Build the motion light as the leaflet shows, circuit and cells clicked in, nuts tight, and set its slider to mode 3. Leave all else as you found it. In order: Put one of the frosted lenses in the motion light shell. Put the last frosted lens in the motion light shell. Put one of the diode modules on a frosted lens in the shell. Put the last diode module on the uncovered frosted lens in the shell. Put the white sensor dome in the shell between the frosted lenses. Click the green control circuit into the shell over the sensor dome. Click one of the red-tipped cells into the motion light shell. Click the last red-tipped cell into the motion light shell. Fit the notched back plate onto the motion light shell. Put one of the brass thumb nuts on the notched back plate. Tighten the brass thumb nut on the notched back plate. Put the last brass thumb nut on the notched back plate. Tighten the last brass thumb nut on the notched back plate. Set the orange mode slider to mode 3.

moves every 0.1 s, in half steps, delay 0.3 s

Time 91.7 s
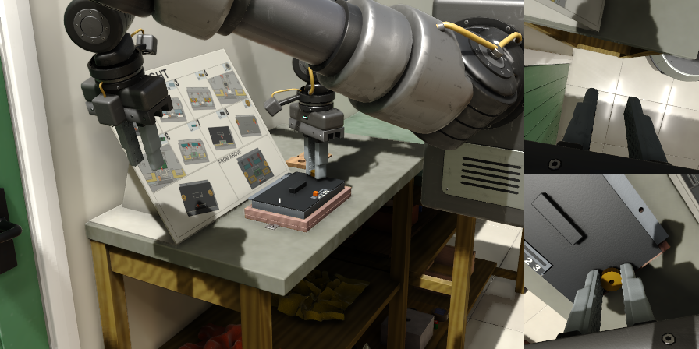C521 R524616543500600500448500586019e555510582 L459582468514597522585500447027e471507394

R502500499500608500500e500512507
R500500500500606500500
R500500500500608500500
R500500500500608500500
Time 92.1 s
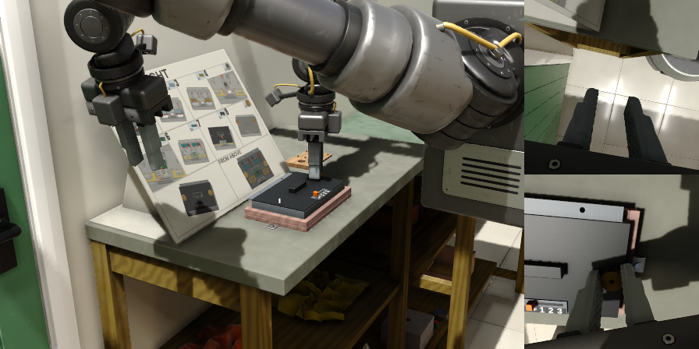C521 R524616543500600500532500595019e555513584 L459582468514597522585500447027e471507394

R500500500500608500500e500508504
R500500500500608500500
R500500500500606500500
R500500500500608500500
